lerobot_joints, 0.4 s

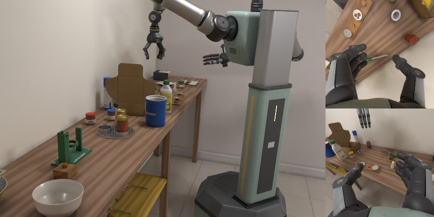R joints 27 58 -52 127 -19 4 144, 454 -6 224, 30 93 -20, 95 -31 0, 78, tips 0 -49 145, 23 47 146, 0 47 147, -23 47 146. L joints 143 54 -143 108 -75 24 40, 483 385 267, -1 0 -100, 7 100 0, 61, tips 0 40 145, 23 -39 146, 0 -39 147, -23 -39 146. Torso joints 690. Base. Camera -1391 1380 590, 83 -48 -29, -49 -87 4
{"right_j1.pos": 27.3, "right_j2.pos": 58.2, "right_j3.pos": -51.9, "right_j4.pos": 127.4, "right_j5.pos": -19.3, "right_j6.pos": 3.8, "right_j7.pos": 143.6, "right_grip.pos": 62, "right_thumb_x.pos": 0.0, "right_thumb_y.pos": -49.2, "right_thumb_z.pos": 145.2, "right_index_x.pos": 23.0, "right_index_y.pos": 47.1, "right_index_z.pos": 146.4, "right_middle_x.pos": 0.0, "right_middle_y.pos": 46.7, "right_middle_z.pos": 146.6, "right_ring_x.pos": -23.0, "right_ring_y.pos": 46.9, "right_ring_z.pos": 146.4, "left_j1.pos": 142.6, "left_j2.pos": 54.1, "left_j3.pos": -143.2, "left_j4.pos": 108.4, "left_j5.pos": -74.6, "left_j6.pos": 24.4, "left_j7.pos": 39.8, "left_grip.pos": 48, "left_thumb_x.pos": 0.0, "left_thumb_y.pos": 40.1, "left_thumb_z.pos": 144.6, "left_index_x.pos": 23.0, "left_index_y.pos": -38.6, "left_index_z.pos": 146.3, "left_middle_x.pos": 0.0, "left_middle_y.pos": -38.7, "left_middle_z.pos": 146.8, "left_ring_x.pos": -23.0, "left_ring_y.pos": -38.8, "left_ring_z.pos": 146.4, "t1.pos": 689.7, "forward.pos": 0.0, "left.pos": 0.0, "turn_left.pos": 0.0}

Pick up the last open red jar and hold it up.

{"right_j1.pos": 27.3, "right_j2.pos": 58.2, "right_j3.pos": -51.9, "right_j4.pos": 127.4, "right_j5.pos": -19.2, "right_j6.pos": 3.8, "right_j7.pos": 143.6, "right_grip.pos": 62, "right_thumb_x.pos": 0.0, "right_thumb_y.pos": -49.9, "right_thumb_z.pos": 145.3, "right_index_x.pos": 23.0, "right_index_y.pos": 47.5, "right_index_z.pos": 146.4, "right_middle_x.pos": 0.0, "right_middle_y.pos": 47.1, "right_middle_z.pos": 146.6, "right_ring_x.pos": -23.0, "right_ring_y.pos": 47.2, "right_ring_z.pos": 146.4, "left_j1.pos": 132.9, "left_j2.pos": 63.3, "left_j3.pos": -141.3, "left_j4.pos": 97.3, "left_j5.pos": -76.3, "left_j6.pos": 16.1, "left_j7.pos": 23.6, "left_grip.pos": 49, "left_thumb_x.pos": 0.0, "left_thumb_y.pos": 40.3, "left_thumb_z.pos": 144.6, "left_index_x.pos": 23.0, "left_index_y.pos": -38.3, "left_index_z.pos": 146.3, "left_middle_x.pos": 0.0, "left_middle_y.pos": -39.2, "left_middle_z.pos": 146.8, "left_ring_x.pos": -23.0, "left_ring_y.pos": -39.3, "left_ring_z.pos": 146.4, "t1.pos": 689.9, "forward.pos": -0.1, "left.pos": 0.1, "turn_left.pos": 0.0}
